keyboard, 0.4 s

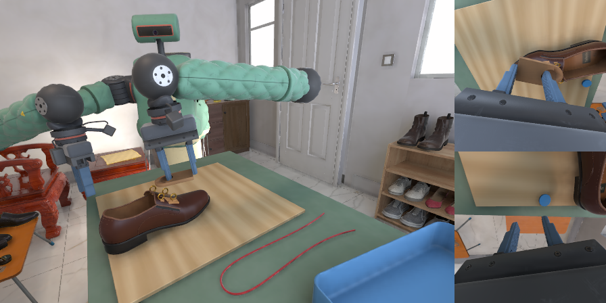R -364 251 502, 6 100 -6, 74 -9 -67, 43. L -116 204 474, 12 99 3, -97 12 -20, 48. Base. Camera 344, -2 32 95, 100 5 0

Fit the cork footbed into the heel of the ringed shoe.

L> a50 f4 s21 q16 l2 x4
